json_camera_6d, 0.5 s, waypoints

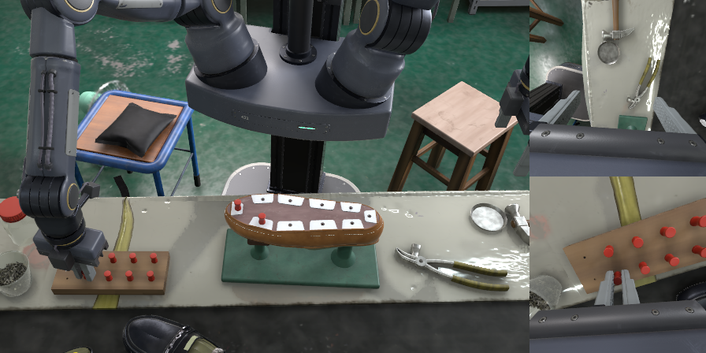R -338 180 973, -1 67 74, 97 18 -15, 11. L 431 -56 905, 0 67 74, -4 74 -67, 110. Base. Camera 886, 0 -67 -74
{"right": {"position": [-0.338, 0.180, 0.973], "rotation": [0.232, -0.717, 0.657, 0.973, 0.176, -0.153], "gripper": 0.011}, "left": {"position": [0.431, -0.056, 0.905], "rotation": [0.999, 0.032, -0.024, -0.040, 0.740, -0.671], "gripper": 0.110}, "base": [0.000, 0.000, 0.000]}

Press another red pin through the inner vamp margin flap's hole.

{"right": {"position": [-0.308, 0.117, 0.915], "rotation": [0.232, -0.717, 0.657, 0.973, 0.175, -0.152], "gripper": 0.000}, "left": {"position": [0.432, -0.056, 0.905], "rotation": [0.999, 0.031, -0.025, -0.040, 0.740, -0.672], "gripper": 0.110}, "base": [0.000, 0.000, 0.000]}
